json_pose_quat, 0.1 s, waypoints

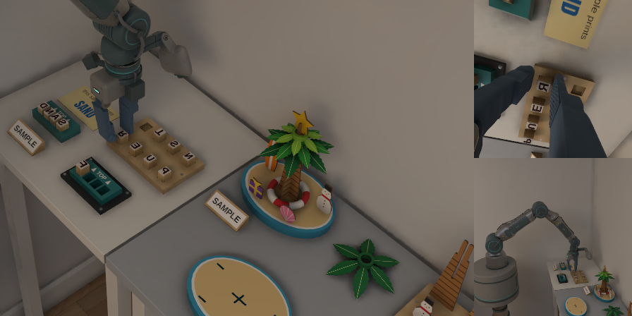R 634 16 859, 0 0 -100, 100 -3 0, 29. Camera -76 -844 1928, 54 44 -71, 69 -72 9
{"arm": {"position": [0.634, 0.016, 0.859], "rotation": [0.002, 0.718, 0.696, 0.001], "gripper": 0.029}}

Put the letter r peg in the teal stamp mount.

{"arm": {"position": [0.633, 0.017, 0.849], "rotation": [0.003, 0.717, 0.697, 0.000]}}
